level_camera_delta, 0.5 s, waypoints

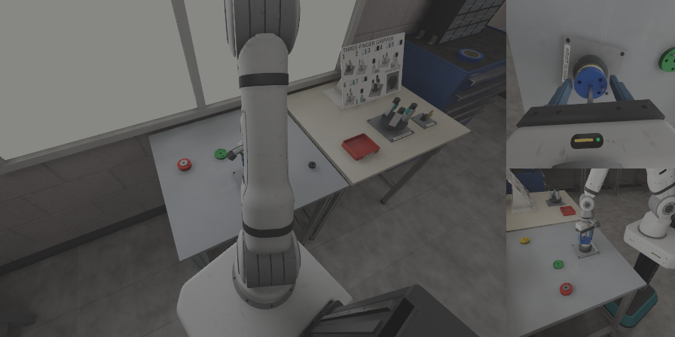R -3 680 506, -1 100 0, -68 0 73, 72. Camera 755, 0 80 60, 100 0 0

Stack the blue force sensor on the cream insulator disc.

R500475500500504501506
